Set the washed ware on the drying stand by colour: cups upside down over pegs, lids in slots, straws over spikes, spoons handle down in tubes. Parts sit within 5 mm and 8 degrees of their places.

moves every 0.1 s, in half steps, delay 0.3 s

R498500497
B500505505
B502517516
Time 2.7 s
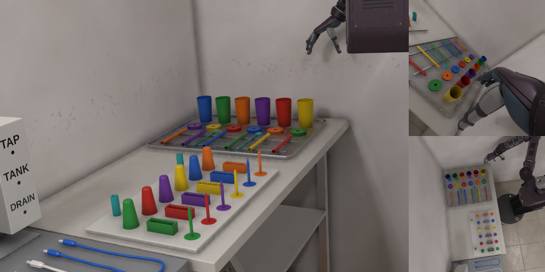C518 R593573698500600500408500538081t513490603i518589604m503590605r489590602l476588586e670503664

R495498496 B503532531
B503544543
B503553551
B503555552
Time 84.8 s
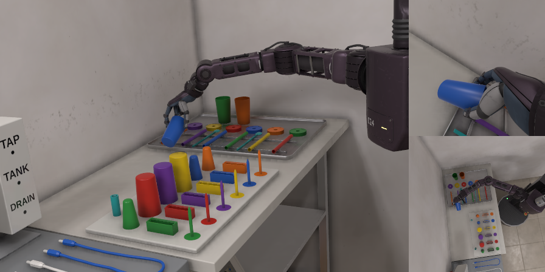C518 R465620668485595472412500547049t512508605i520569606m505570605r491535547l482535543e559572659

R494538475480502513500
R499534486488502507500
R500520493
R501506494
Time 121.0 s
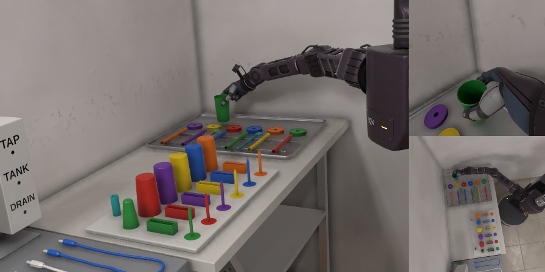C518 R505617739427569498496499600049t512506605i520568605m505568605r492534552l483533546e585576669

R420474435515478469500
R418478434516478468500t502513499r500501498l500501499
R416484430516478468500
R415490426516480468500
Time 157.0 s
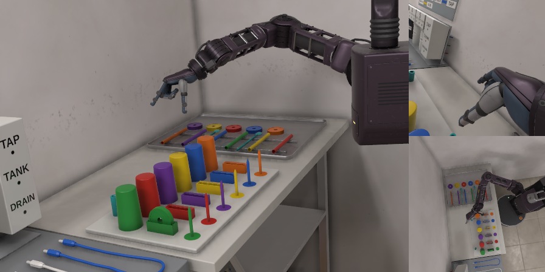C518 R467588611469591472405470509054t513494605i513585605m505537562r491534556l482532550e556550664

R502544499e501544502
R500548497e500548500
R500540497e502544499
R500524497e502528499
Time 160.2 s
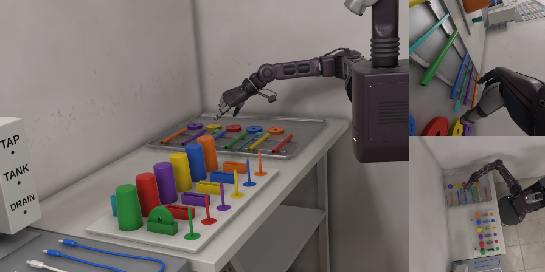C518 R509623698451575544427492432050t512496605i513582606m505537562r491534556l482532550e611585682

R519524536518494507500
R508512517
hold
R500498497503500500500
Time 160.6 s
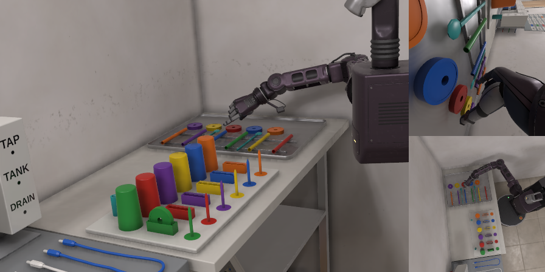C518 R515630708444564553431498428050t512496605i513582606m505537562r491534556l482532550e615588682

R500498497
hold
hold
R496510495499498498500t501503500i500496500
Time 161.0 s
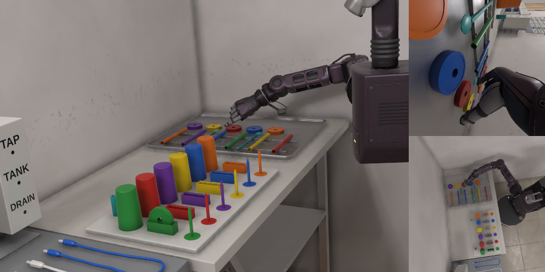C518 R515631710443561555431500428050t512496605i513582606m505537562r491534556l482532550e616588681

R494520495
R495524496
R499520498t500503499i500497499e491492502
R500514497
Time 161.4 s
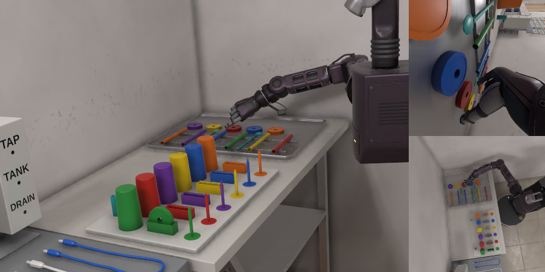C518 R515633710443562554432500427047t513498605i513579606m505537562r491534556l482532550e615588682

Rt500503500i500496500
Rt500505500i500494500
Rt500505500i500494500
R500498497i500495500
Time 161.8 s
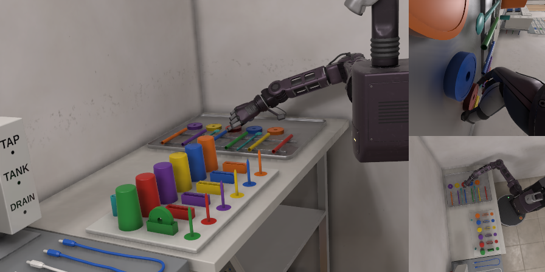C518 R515636710443562554432500427042t513502604i513575605m505537562r491534556l482532550e613587682

hold
Rt500507500i500492500m500500498r500500498l501501498
Rt500513500i501488499m500500497
Rr500500497l501500498
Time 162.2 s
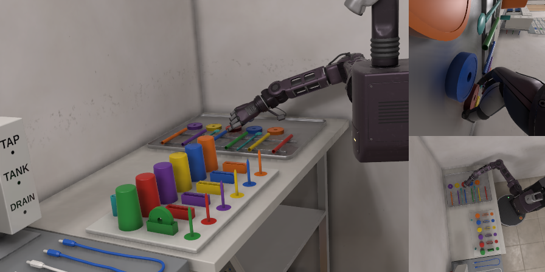C518 R514637710443562554432500427037t513504604i513571605m505537562r491534556l482532550e613587682

Rt501514500i501487499m500500497l500500498
Rr500500498
R499498496m500500497r500500498l500500498
hold
Rm500500497r500500498l501501498
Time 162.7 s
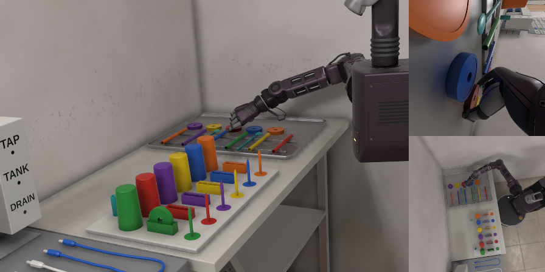C518 R514637710443562554432500427036t513505605i513570605m505537558r491534553l482533547e613587682

hold
Rm500500498r500501498l500501498
hold
R499486496
R498464494499502498500m500501499r500501498l500501499
R498438487496504495500
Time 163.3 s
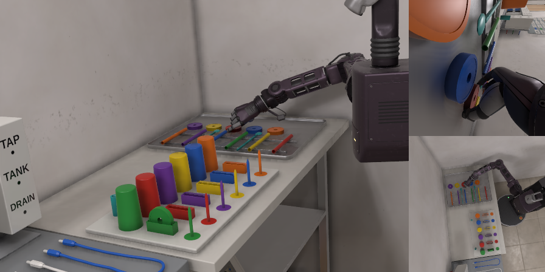C518 R514637710443562554432500427036t513505605i513570605m505537554r492534550l482534544e613587682

R493414478493508490500
R489406461489512486500
R483412440484516482500
R479426418481518481500
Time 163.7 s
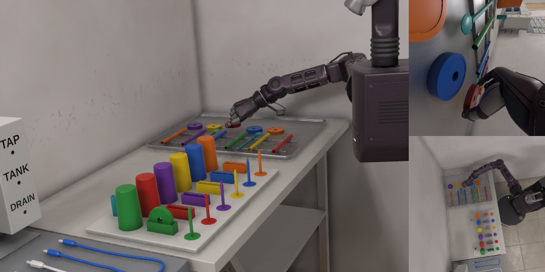C518 R514630709444563554431500428036t513505605i513570605m505537553r492535547l482535543e614586682

R475444402477518482500
R471458394477518482500
R471470390474518482500
R471476390474516482500
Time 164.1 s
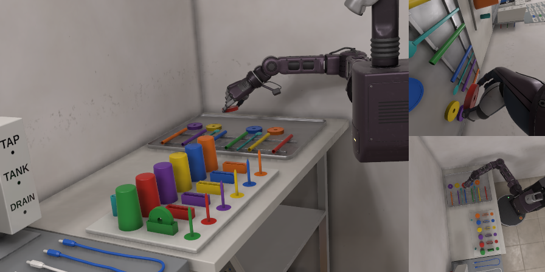C518 R512614698457574552425502434036t513505605i513570605m505538553r492535547l482535543e612583682

R469480388474516482500
R469480388475516483500
R472480389475516483500
R472482389474516485500e428464484
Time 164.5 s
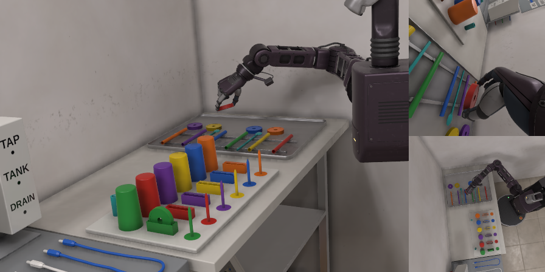C518 R507608677472586543418501444036t513505605i513570605m505538553r492535547l482535543e601579683

R473482390473516487500
R472482391474516489500
R472482391473516490500
R472482391472518493500
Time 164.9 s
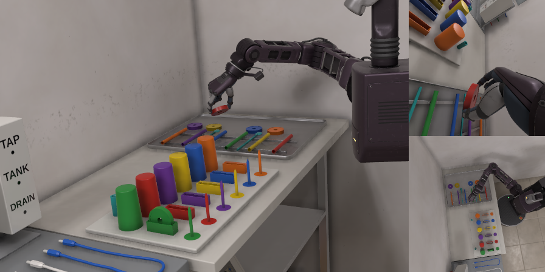C518 R501604654487595530412503453036t513505605i513570605m505538553r492535547l482535543e586573680

R473482390474518495500e438474466
R473482390472518496500e441474464
R473482390470518497500e441478461
R473482390472520499500e443482460
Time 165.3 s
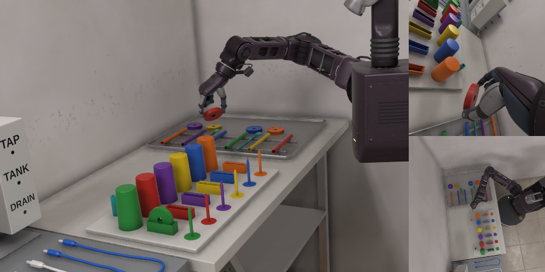C518 R496601633496599513407501463036t513505605i513570605m505538553r492535547l482535543e572567675

R476484391472520499500e445482456
R476488391472520499500e445488453
R476494391473522500500
R475502389471524501500
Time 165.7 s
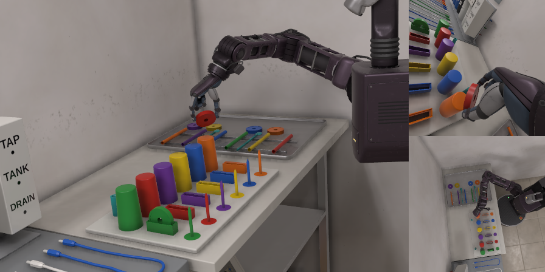C518 R491598611499600495403498475036t513505605i513570605m505538553r492535547l482535543e560562667

R475510389471526501500
R476518393471528501500
R477528395474530502500e446512433
R479538398475532503500e446518428
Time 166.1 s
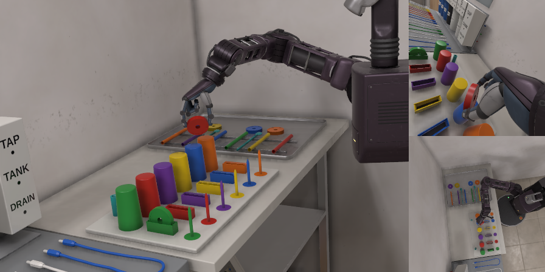C518 R486596588498597476401495491036t513505605i513570605m505538553r492535547l482535543e549561657

R481546400475532503500
R480552403477532502500
R480556405477534502500
R482554409478532504500e462548411
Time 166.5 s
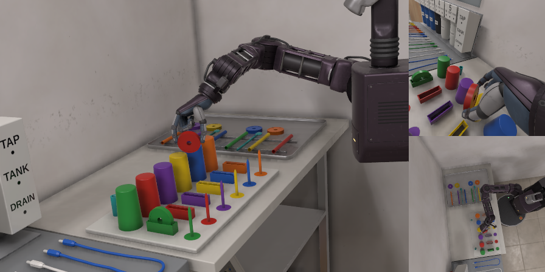C518 R480603565489590459401495514036t513505605i513570605m505538553r492535547l482535543e535565640

R486550414480530503500e470546413
R489542428482526503500e480540425
R491532447487520502500t499513499r500501500
R493518468491512502500
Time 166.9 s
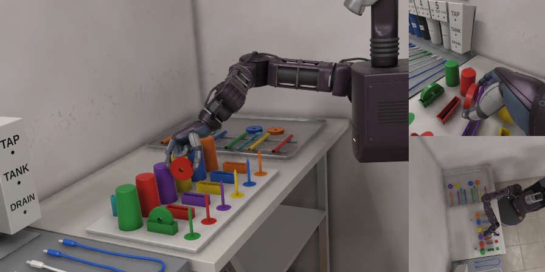C518 R475613546478583449407497536036t513505605i513570605m505538553r492535547l482535543e527575622

R498508484
hold
hold
Rt502513500
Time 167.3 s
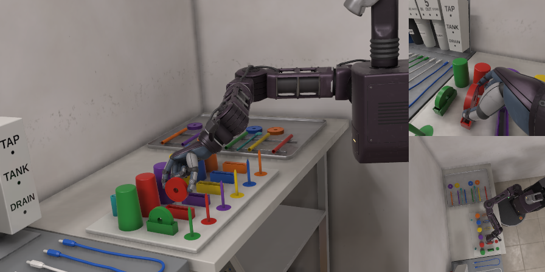C518 R473619536471578445412500547036t512505605i513570605m505538553r492536547l482535543e526580614

hold
hold
R503498500
hold
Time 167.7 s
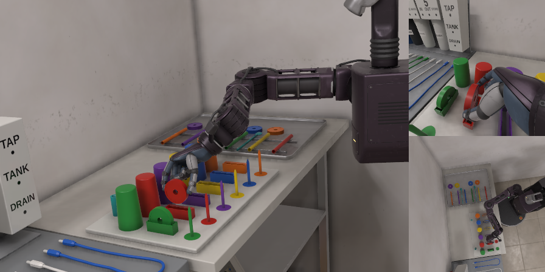C518 R473619536471578445412500547036t512505605i513570605m505538553r492536547l482535543e526580614

R503500500
hold
hold
hold
R503508500500504500500
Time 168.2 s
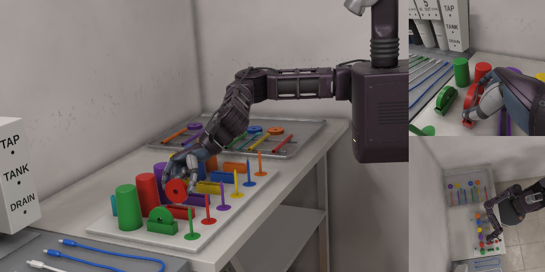C518 R473619536471578445412500547036t513505605i513570605m505538553r492536547l482535543e526580614

R504516499502506499500
R504524499
R502524499
R502524499
R502522499
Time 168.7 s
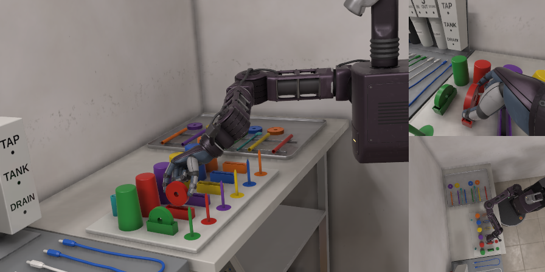C518 R474621537470579446413500549036t513505605i513570605m505538553r492536547l482535543e526581614

R502522499
R502518499
R502510499
hold
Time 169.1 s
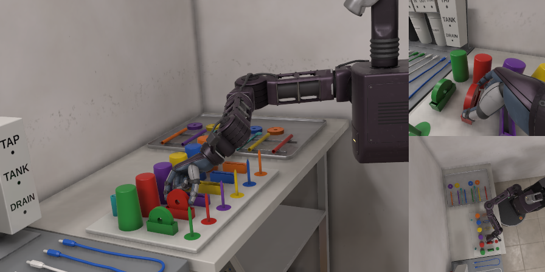C518 R474627537470579446413500549036t513505605i513570605m505538553r492536547l482535543e525585613

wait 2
R502500499500498500500t500507500i500493500
Rt500501500i500499500e501494504
Rt500498500i500502500
R503496500t500496500i500504500
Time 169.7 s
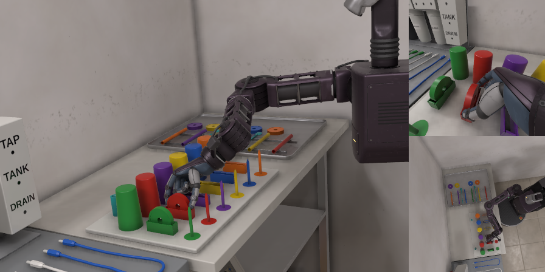C518 R474628537470579446413500549036t513505605i513570605m505538553r492536547l482535543e526586613

R508478504t500491500i500511500m500499502r500500501l500500501
R514456509501502502500m500500505r500499504l500498504
R515428514506500501500t500497500i500506500m500500505r500499503l500499503e503438510
R511412519509496498500m500500505r500499505l501498504e508404511
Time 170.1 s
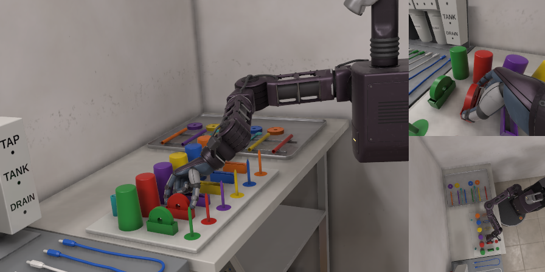C518 R474628537470579446413500549042t513502605i512574605m505538553r492536547l482535543e526584614

R507400532516494498500m500500504r500499504l501499503e520380520
R503402548519492499500m500499504r500499504l500499503e527392530
R502422573523490498500e530422547
R502446593526488495500m500500501l500500501e538436564
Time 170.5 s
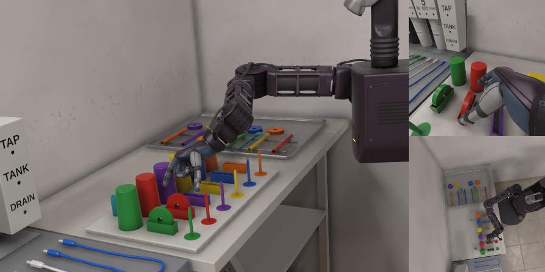C518 R476616540470580448412499548051t513496605i512583605m505537559r492535551l482534547e526574616

R503472608526488495500e541446569
R502486610526490495500e541462572
R502498613528490497500e539482573
R503504612526490498500e538496571
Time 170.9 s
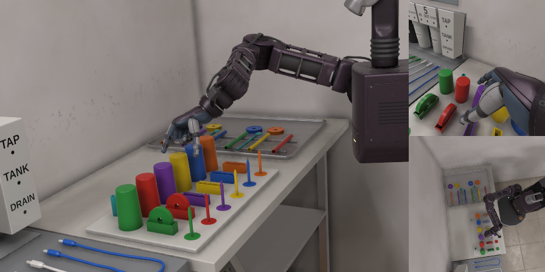C518 R476600556476589461409493541050t513497605i512582606m505536562r492534555l482533550e534554628

R503506612525490497500e541498569
R502504610525490497500e543498565
R502506610526490495500e540512565
R502508610526490498500e541518562
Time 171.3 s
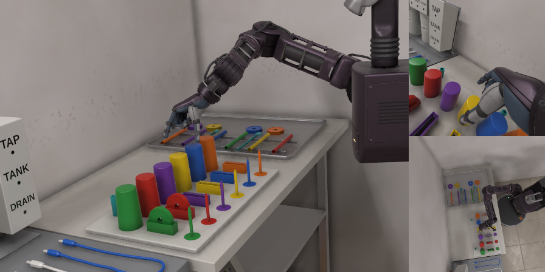C518 R477600577479594474406488533050t513497605i512582606m505537562r492534555l482533550e540551640

R502508610526490498500
R503508612526490498500
R503506612526490495500
R503506612526490495500e544510542
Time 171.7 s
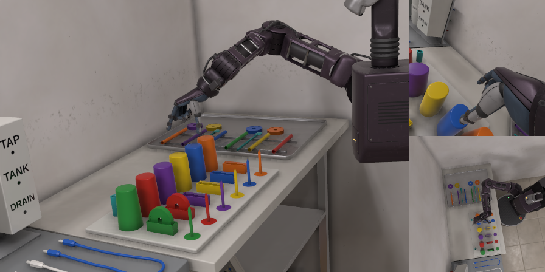C518 R477602603483598491404485523050t513497605i512582606m505537562r492534555l482533550e551554656

R502508613525490497500e544512539
R502508610526490498500e543512535
R503508612526490498500e541514532
R504508609526490498500
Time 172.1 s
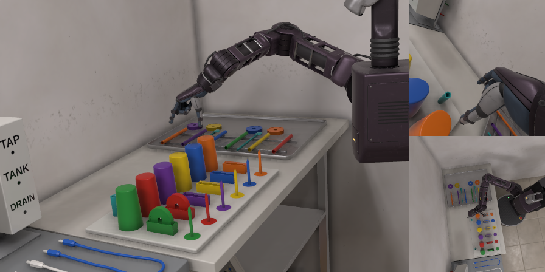C518 R477603623485599505402484515050t513497605i512582606m505537562r492534555l482533550e558556663

R503508612528490497500
R502510610526488495500
R503514612525488497500
R502518610526490498500
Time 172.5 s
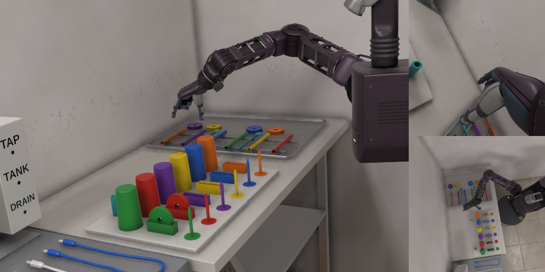C518 R478605649485596523401484504050t513497605i512582606m505537562r492534555l482533550e567560671

R504524609526490498500
R503528608528490497500
R504532609528490497500
R503536605526490498500
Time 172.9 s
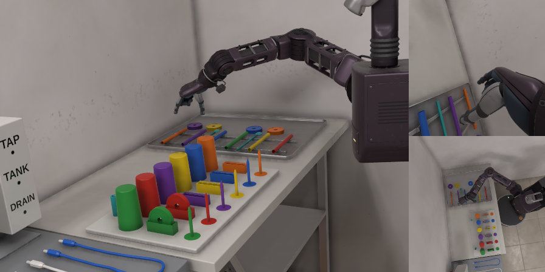C518 R478608669485592536401486495050t513497605i512582606m505537562r492534555l482533550e572563674

R503540605526490498500
R503544602526490498500
R503548602526490498500
R504550599526488498500
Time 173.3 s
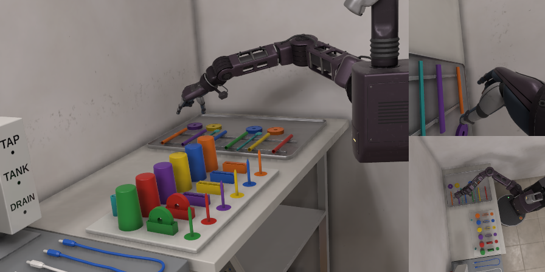C518 R478614692484585551402490486050t513497605i512582606m505537562r492534555l482533550e574569676

R505548594525490497500
R503544585523492498500
R502534566519494499500
R502522546513494500500
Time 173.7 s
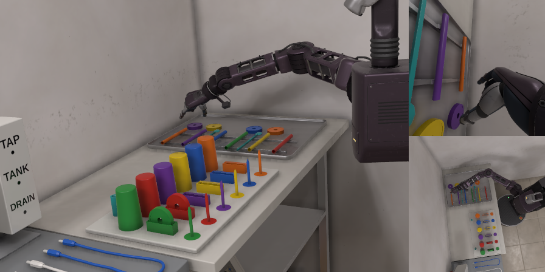C518 R478625715481574564403496476050t513497605i512582606m505537562r492534555l482533550e570576675

R502510523507496500500
hold
hold
hold
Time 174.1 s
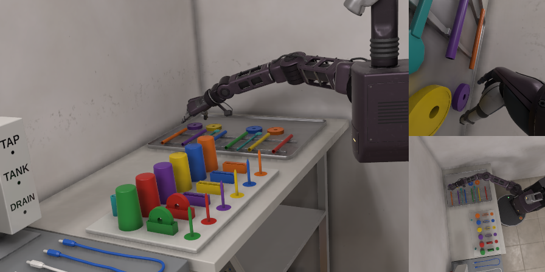C518 R478631728478567571404499472050t513497605i512582606m505537562r492534555l482533550e566583673

hold
hold
R502498493
hold
hold
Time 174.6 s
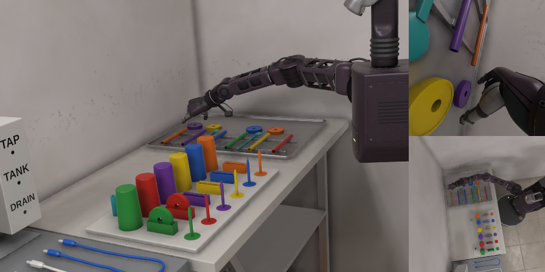C518 R479631729478566572404500471050t513497605i512582606m505537562r492534555l482533550e566583673

R502496496
hold
hold
R500510497t500503500i500496500
R500520497
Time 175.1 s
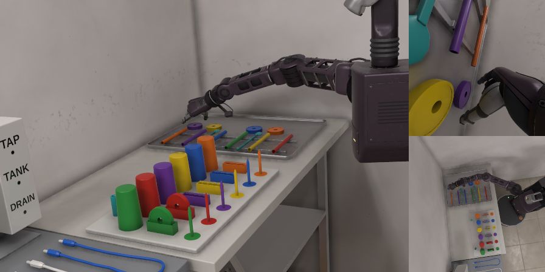C518 R479631728478566572404500471050t513497605i512582606m505537562r492534555l482533550e566583673

R499524496t500503500i500496500
R500520497t500503500i500497500
R500512497i500497500
R502506496t500503500i500497500
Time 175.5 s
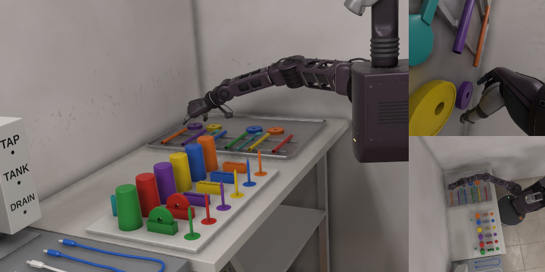C518 R478633728478566572404500471046t513499605i512579606m505537562r492534555l482533550e565584673

Ri500497500
Rt500502500i500497500
Rt500502500i500497500
Rt500497500i500497500
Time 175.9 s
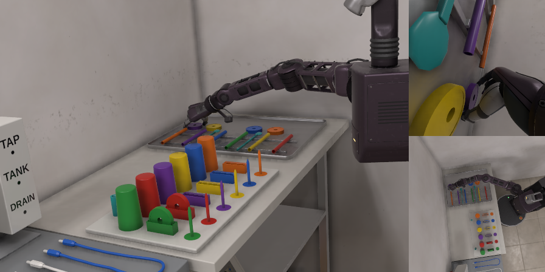C518 R478636728478566572404500471041t513503605i512575606m505537562r492534555l482533550e564586672

Ri500497500
Rt500502500i500498500
Rt500509500i501494500m500500498r500500499l500500499
Rt500513500i501490500m500500497r500500497l501500498
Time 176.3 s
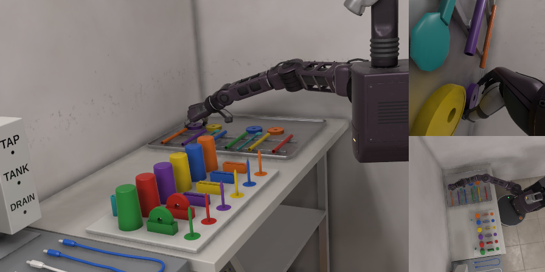C518 R478636728478566572404500471039t513502605i512572606m505537562r492534555l482533550e564586673

Ri501490499
Rt501511500i501488499m500500497l501500498
Rr500500498l500500498
R502488493t501512499m500500497r500500498
